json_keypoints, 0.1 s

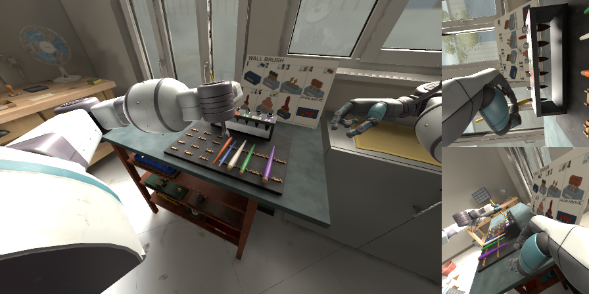R 817 76 122, -86 14 -50, 16 99 0, 13, tips 22 34 153, 23 81 155, 8 55 93. L 628 481 162, 22 88 -41, -97 14 -21, 0, tips 24 -44 133, 28 -69 136, 9 -55 81. Camera 239 61 389, 53 55 -64, 72 -69 0
{"right": {"points": [919.8, 59.5, 181.7, 814.3, 59.8, 122.2, 819.5, 92.6, 122.4], "thumb": [21.6, 34.4, 152.9], "index": [23.3, 81.4, 154.7], "middle": [8.5, 54.6, 93.3]}, "left": {"points": [602.5, 374.9, 211.6, 618.7, 482.4, 159.8, 638.1, 479.7, 164.1], "thumb": [24.4, -44.5, 133.1], "index": [27.5, -69.1, 135.6], "middle": [8.7, -55.4, 80.8]}}

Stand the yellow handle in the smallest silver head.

{"right": {"points": [919.9, 59.5, 181.7, 814.3, 60.0, 122.3, 819.5, 92.5, 122.4], "index": [23.3, 81.0, 154.4], "middle": [8.4, 54.6, 93.3]}, "left": {"points": [612.3, 379.7, 202.5, 636.8, 494.9, 177.5, 656.1, 489.7, 180.6], "thumb": [25.1, -47.8, 131.8], "index": [27.5, -66.0, 134.0], "middle": [8.7, -54.6, 81.6]}}
